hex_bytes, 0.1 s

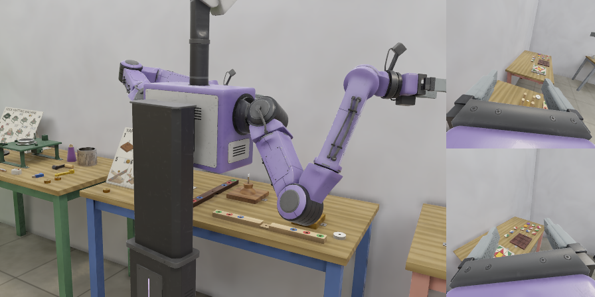R 546 67 1025, 100 7 6, 7 -21 -97, 94. L 150 170 1698, 96 16 -23, -24 6 -97, 94. Base. Camera 636, 1 22 98, 100 -3 0

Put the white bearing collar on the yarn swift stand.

7FE80A7F98008008000007FF80780480080080000080080087D
